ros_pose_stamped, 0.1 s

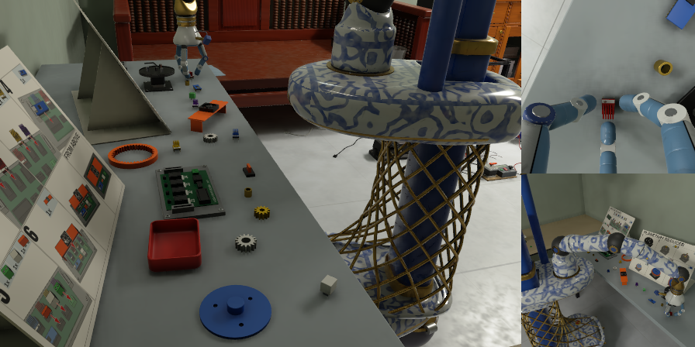R 534 -399 23, -2 0 -100, 93 37 -2, 30, tips 0 -23 146, 20 11 147, -20 12 147. Base. Camera 290 1082 427, 0 -89 -46, -100 -1 3
pose: {position: {x: 0.5344, y: -0.3987, z: 0.0229}, orientation: {x: -0.563, y: -0.827, z: 0.005, w: 0.008}}
gripper: {position: 0.0303}
thumb: {thumb_x: 0.0000, thumb_y: -0.0233, thumb_z: 0.1463}
index: {index_x: 0.0201, index_y: 0.0115, index_z: 0.1467}
middle: {middle_x: -0.0199, middle_y: 0.0116, middle_z: 0.1468}
base: {forward: 0.0000, left: 0.0000, turn_left: 0.000}

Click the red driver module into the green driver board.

pose: {position: {x: 0.5344, y: -0.3987, z: 0.0230}, orientation: {x: -0.563, y: -0.827, z: 0.005, w: 0.008}}
gripper: {position: 0.0213}
thumb: {thumb_x: 0.0000, thumb_y: -0.0193, thumb_z: 0.1463}
index: {index_x: 0.0155, index_y: 0.0090, index_z: 0.1467}
middle: {middle_x: -0.0148, middle_y: 0.0085, middle_z: 0.1468}
base: {forward: -0.0001, left: 0.0000, turn_left: 0.000}
